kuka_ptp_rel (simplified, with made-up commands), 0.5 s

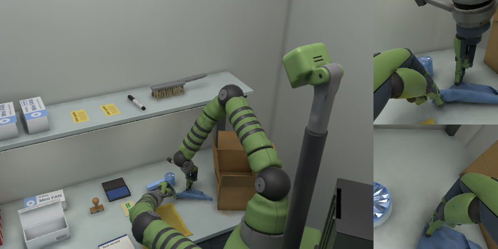R joints 45 47 15 111 -97 55 155, 475 -549 16, 3 9 -100, -26 -96 -10, 0, tips 17 29 146, 16 44 144, 6 36 73. L joints -21 102 32 53 -135 -17 97, 508 -450 27, -36 -52 -78, -51 81 -30, 0, tips 16 -39 145, 14 -53 145, 7 -33 71. Torso joints 532. Camera 14 813 1283, 28 -80 -53, -94 -34 1

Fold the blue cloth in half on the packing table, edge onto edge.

R: PTP_REL {A1 -0.23, A2 -4.81, A3 0.73, A4 4.06, A5 2.04, A6 0.22, A7 -0.66}
R: SET_middle({middle_x 0.7, middle_y 0.1, middle_z -2.5})
L: PTP_REL {A1 0.06, A2 -0.02, A3 0.06, A4 0.09, A5 0.00, A6 0.06, A7 -0.08}
